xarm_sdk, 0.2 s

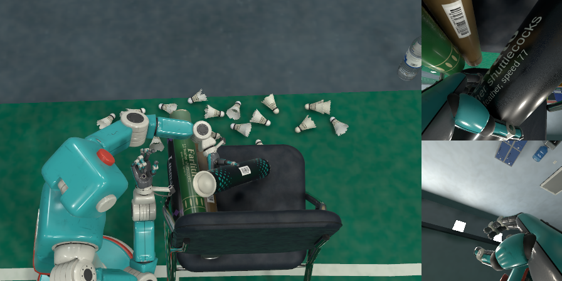R 279 112 895, 39 0 92, -38 91 16, 20, tips 10 16 82, 15 46 83, 4 46 83, -7 26 44, -14 26 40. L 493 183 607, 79 -60 14, 36 63 69, 63, tips 11 8 81, 14 -65 82, 3 -65 83, -8 -65 81, -18 -65 70. Camera 355 -480 2087, 5 47 -88, 100 -6 2
right.set_servo_cartesian([278.6, 112.2, 894.8, 9.6, 21.1, 25.9])
right.set_gripper_position(272)
right.move_thumb(10.1, 15.7, 81.9)
right.move_index(15.3, 45.9, 82.7)
right.move_middle(4.0, 45.8, 82.8)
right.move_ring(-6.6, 26.5, 43.6)
right.move_little(-14.5, 26.2, 39.5)
left.set_servo_cartesian([492.7, 182.6, 607.0, 78.2, 45.5, 44.0])
left.set_gripper_position(844)
left.move_thumb(11.1, 8.1, 80.9)
left.move_index(14.3, -64.8, 82.5)
left.move_middle(3.3, -64.8, 83.3)
left.move_ring(-8.0, -64.7, 81.1)
left.move_little(-18.1, -65.0, 69.6)

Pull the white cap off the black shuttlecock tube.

right.set_servo_cartesian([279.5, 112.0, 893.5, 11.4, 21.5, 27.5])
right.move_thumb(9.5, 16.3, 81.6)
right.move_index(15.3, 46.0, 82.7)
right.move_middle(3.8, 45.6, 82.5)
right.move_ring(-6.6, 26.3, 44.4)
right.move_little(-14.4, 26.2, 39.6)
left.set_servo_cartesian([492.7, 182.6, 607.1, 78.2, 45.5, 44.0])
left.set_gripper_position(637)
left.move_thumb(8.0, -28.8, 78.9)
left.move_index(13.6, -35.5, 80.4)
left.move_middle(3.4, -50.1, 81.7)
left.move_ring(-7.7, -56.5, 81.9)
left.move_little(-18.1, -62.4, 70.9)
